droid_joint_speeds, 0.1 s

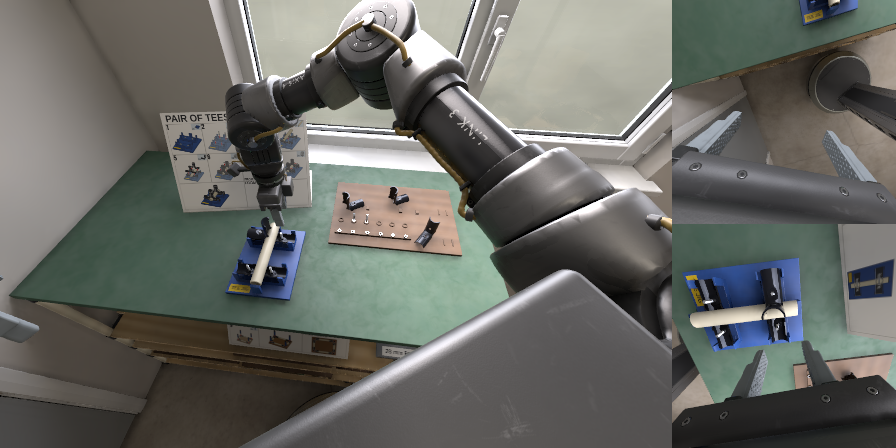R joints 105 3 -127 77 -59 20 -79, 593 -97 142, 2 -4 -100, 90 -43 3, 48. L joints 136 42 -120 127 -73 28 -69, 420 291 333, 0 0 -100, -87 -50 0, 110. Torso joints 764. Base. Camera 119 -31 655, 57 -27 -77, -43 -90 0

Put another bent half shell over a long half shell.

[0.03, 0.58, 0.10, 0.72, -0.22, -0.52, -0.58, 0.57, 0.01, 0.01, 0.00, 0.00, -0.01, 0.01, -0.02, 0.00, -0.006, 0.000, 0.000, 0.00]
